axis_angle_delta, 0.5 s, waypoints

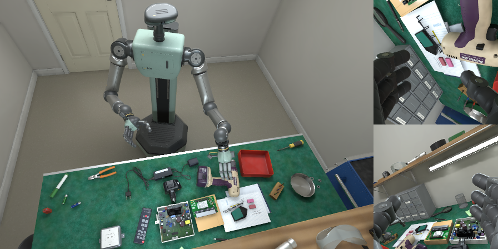R 647 -6 1167, 79 57 23, 61 -71 -34, 91, tips 0 -55 145, 23 53 147, 0 53 147, -23 53 147. L 715 488 982, 60 33 -73, -80 29 -52, 65, tips 0 42 145, 23 -40 147, 0 -40 147, -23 -40 147. Camera 1168 194 2083, -56 3 -83, -8 99 9

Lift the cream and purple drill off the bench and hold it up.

right position: -0.2 -0.1 0.5; rotation: 0.20 0.81 -0.56 0.9; gripper: 9.2; thumb: 0.0 0.0 0.0; index: 0.0 0.0 0.0; middle: 0.0 0.0 0.0; ring: 0.0 0.0 0.0
left position: -0.2 -0.6 -2.6; rotation: -0.96 0.17 0.23 10.9; gripper: 6.5; thumb: 0.0 0.0 0.0; index: 0.0 -0.1 0.0; middle: 0.0 -0.1 0.0; ring: 0.0 -0.1 0.0
